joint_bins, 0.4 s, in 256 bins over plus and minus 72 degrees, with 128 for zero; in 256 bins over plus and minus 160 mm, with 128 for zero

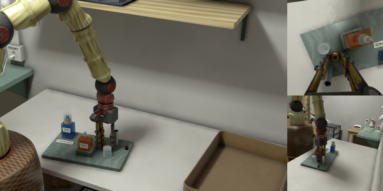R joints 12 21 39 97 0 22 -20, 515 -104 40, -1 0 -100, -14 99 0, 40. Torso joints 253. Camera -577 -1074 990, 73 52 -44, 59 -80 3

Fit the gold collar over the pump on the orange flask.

128 128 128 128 128 128 128 34 128
